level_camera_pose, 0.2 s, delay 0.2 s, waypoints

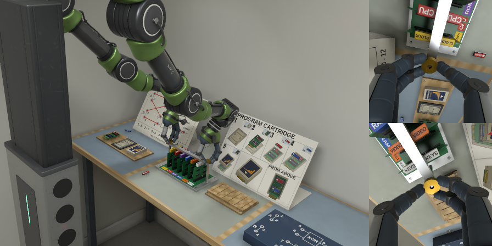R 144 826 1478, 2 100 0, 93 -1 36, 14, tips 0 -16 145, 12 17 147, -12 12 145. L -27 828 1655, 1 100 0, -62 1 -78, 14, tips 0 17 144, 12 -14 146, -12 -14 146. Base. Camera 1754, 2 41 91, 100 -5 0
R536707619502600500593499536014t500500500i500500500m500500500 L493707664501600500438501422014t500500500i500500500m500500500 B500500500

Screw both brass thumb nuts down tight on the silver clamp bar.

R536706620501600500600499508000t500518492i500483493m500491496 L494707663501600500418501443000t500475487i500520492m500520491 B501500500
